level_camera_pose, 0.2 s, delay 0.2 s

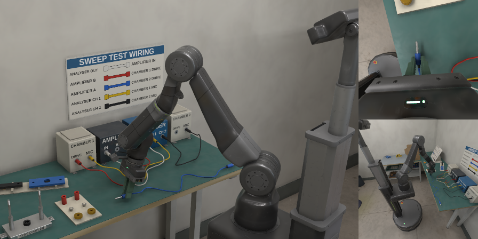R -162 957 1547, -21 97 -14, -55 0 84, 14. Base. Camera 989, 1 39 92, 100 -4 0
R460739637479597486445500584014 B500500500

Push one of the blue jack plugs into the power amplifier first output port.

R459727645475597492471500596000
